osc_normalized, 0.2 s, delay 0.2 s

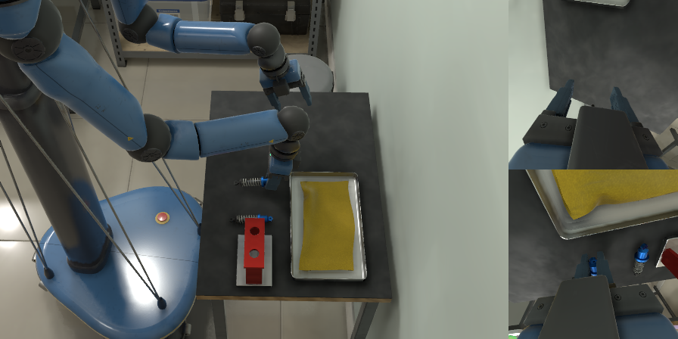R 462 -32 35, -18 -3 -98, 10 -100 1, 16. L 491 157 119, 34 4 -94, -93 -11 -34, 70. Base. Camera 539 -929 1335, -8 58 -81, 99 13 0

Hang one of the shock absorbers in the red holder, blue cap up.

[0.006, -0.069, 0.215, -0.030, -0.220, -0.048, 1.00, 0.000, 0.000, 0.000, 0.000, 0.000, 0.000, -0.49, 0.000, 0.000, 0.000]
